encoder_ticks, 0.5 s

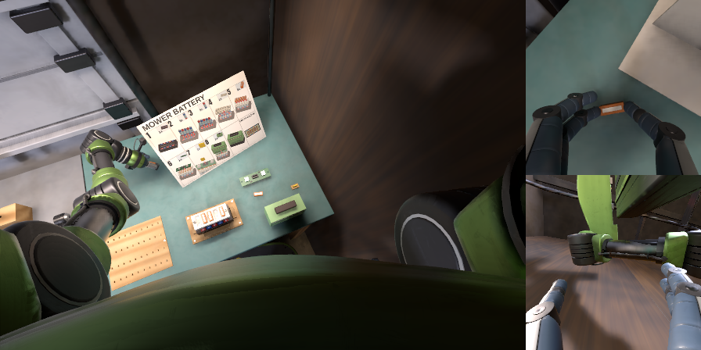R joints 0 -60 99 2 109 0, 0 -226 1275, -13 -2 99, -99 3 -13, 126, tips 0 -75 146, 12 74 147, -12 74 147. L joints 31 30 40 27 -99 13, 561 408 881, 30 -12 -95, -59 -81 -8, 33, tips 0 23 147, 12 -31 147, -12 -24 146. Torso joints 814. Base. Head -7 68. Camera 87 -6 1794, 37 -4 -93, -12 -99 0
2048,1366,3169,2069,3287,2050,126,0,-75,146,12,74,147,-12,74,147,2397,2390,2506,2354,924,2199,33,0,23,147,12,-31,147,-12,-24,146,814,0,0,2048,1970,2824

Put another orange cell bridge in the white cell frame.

2048,1366,3170,2069,3287,2050,126,0,-75,146,12,74,147,-12,74,147,2427,2326,2654,2268,815,1923,19,0,17,145,12,-31,147,-12,-16,144,814,0,0,2048,1969,2823
